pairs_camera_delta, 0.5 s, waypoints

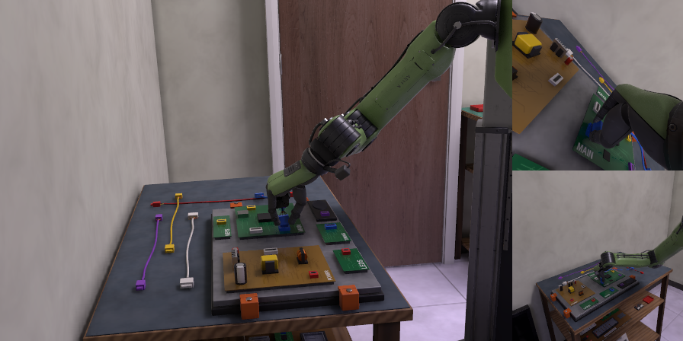R 59 107 1206, -3 86 51, -100 -1 -3, 8, tips 13 30 124, 16 60 126, 7 45 62, -10 43 55. Base. Camera 1271, -5 -96 -27

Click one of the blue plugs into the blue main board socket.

position x=-2 y=+5 z=+0 rotation rx=-2.2 ry=+5.9 rz=+1.4 grip=-8 thumb thumb_x=+11 thumb_y=+56 thumb_z=-38 index index_x=+14 index_y=-54 index_z=-46 middle middle_x=+0 middle_y=+0 middle_z=+1 ring ring_x=+0 ring_y=-1 ring_z=+1 | base forward=+0 left=+0 turn_left=+0.0
